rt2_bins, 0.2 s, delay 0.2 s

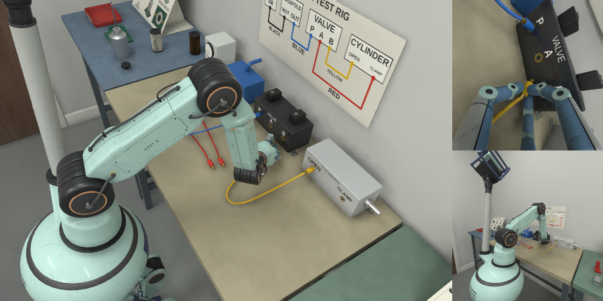R 581 125 30, 70 60 -39, 71 -53 46, 10, tips 0 -16 145, 7 4 143, -13 9 145. Base. Camera 45 -589 924, 31 61 -73, 90 -43 2

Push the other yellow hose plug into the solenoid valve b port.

0 128 128 128 128 128 128 255 128 127 128 128 128 128 128 128 128 128 128 128
